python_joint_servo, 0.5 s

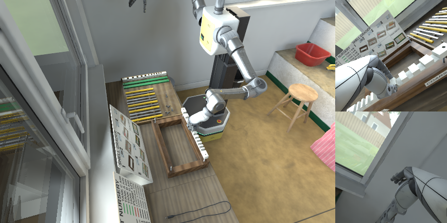R joints -13 128 30 111 -102 43 -115, 589 -352 493, 43 0 -90, 89 -15 43, 104, tips 9 -10 133, 25 112 135, 7 113 135, -11 113 131. L joints -14 65 20 103 67 -62 0, 472 676 132, 2 2 -100, -100 -1 -2, 7, tips 16 -35 134, 17 -68 135, 7 -48 67, -11 -47 60. Torso joints 731. Base. Camera 846 1366 1101, -20 -66 -73, -96 28 0
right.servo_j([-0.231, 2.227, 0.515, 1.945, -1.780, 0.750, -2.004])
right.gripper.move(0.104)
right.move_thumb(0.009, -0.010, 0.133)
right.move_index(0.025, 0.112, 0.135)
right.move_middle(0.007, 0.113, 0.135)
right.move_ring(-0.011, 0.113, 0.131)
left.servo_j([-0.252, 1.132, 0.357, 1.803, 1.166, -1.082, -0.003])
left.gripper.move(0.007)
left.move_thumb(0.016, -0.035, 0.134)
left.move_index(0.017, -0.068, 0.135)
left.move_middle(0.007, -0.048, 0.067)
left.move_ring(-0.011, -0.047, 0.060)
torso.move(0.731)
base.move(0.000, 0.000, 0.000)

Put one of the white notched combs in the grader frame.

right.servo_j([-0.233, 2.229, 0.516, 1.944, -1.779, 0.749, -2.004])
left.servo_j([-0.252, 1.124, 0.350, 1.801, 1.158, -1.074, -0.007])
left.gripper.move(0.000)
left.move_thumb(0.018, -0.074, 0.115)
left.move_index(0.024, -0.028, 0.114)
left.move_middle(0.007, -0.048, 0.068)
left.move_ring(-0.011, -0.046, 0.060)
